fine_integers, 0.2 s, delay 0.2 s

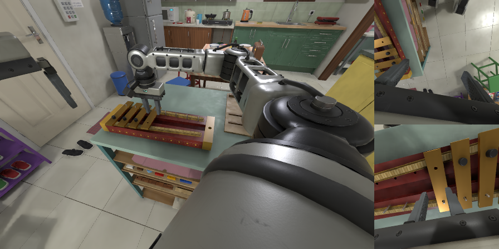R 469 -299 97, 1 -1 -100, 89 45 0, 37. L 428 -20 274, 0 0 -100, 0 100 0, 110. Base. Head -51 44. Camera 92 -63 428, 45 -55 -70, -77 -63 0
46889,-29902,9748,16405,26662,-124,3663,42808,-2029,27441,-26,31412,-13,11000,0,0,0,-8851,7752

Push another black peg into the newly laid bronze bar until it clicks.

42911,-37492,10828,16324,26317,-414,2469,42789,-2055,27457,-25,31408,-7,11000,2,1,5,-8846,7749
